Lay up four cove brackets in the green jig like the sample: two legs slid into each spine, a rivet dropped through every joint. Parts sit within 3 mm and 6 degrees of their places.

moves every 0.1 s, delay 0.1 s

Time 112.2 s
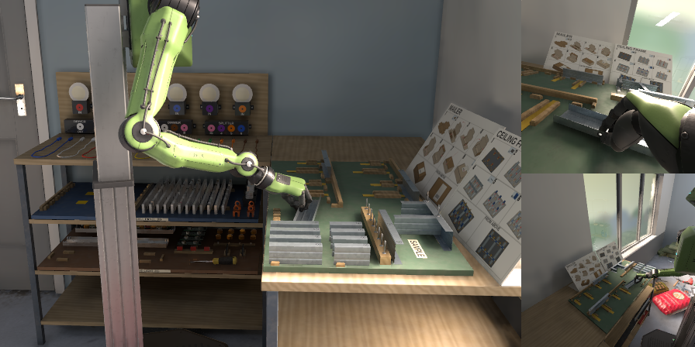C516 R526643632530588537595476478000t515540624i524551626m506551624r490541557e423583597

hold
hold
R499497500
R499490500
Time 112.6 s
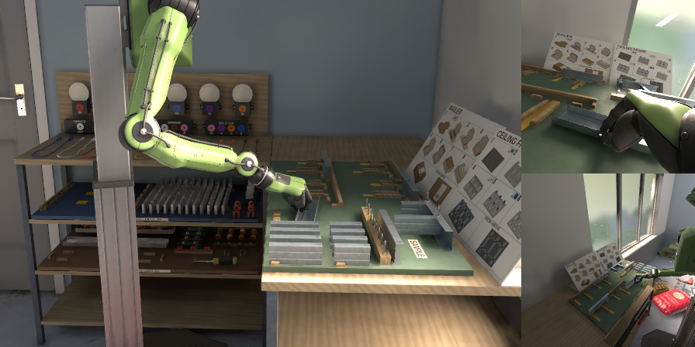C516 R526643632531588537595476478000t515540624i524551626m506551624r490542556e423583597

R500481501t503520491i497487494m500494497r500501499
R500473500t503516494i497490496m500495498
R500464500t503517493i497489495m500494497
R500458500500500500500t504520492i496489495m499492496
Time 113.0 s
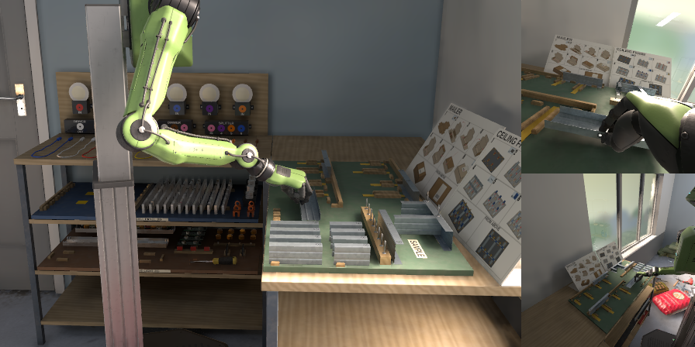C516 R526636632530588537595477478000t515540624i524550625m507553625r490543555e422581594

R500463500t504522490i496487494m499491495
R500474500500500500500t504523490m498490495
R500486501
hold
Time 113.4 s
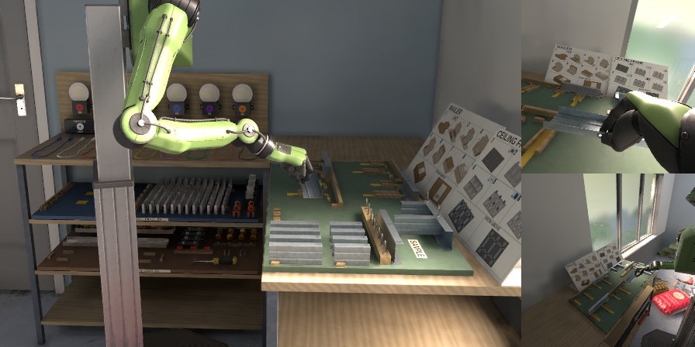C516 R526621631530588537595477479000t515540624i523550625m506552625r490543555e423577585

hold
hold
hold
hold
hold
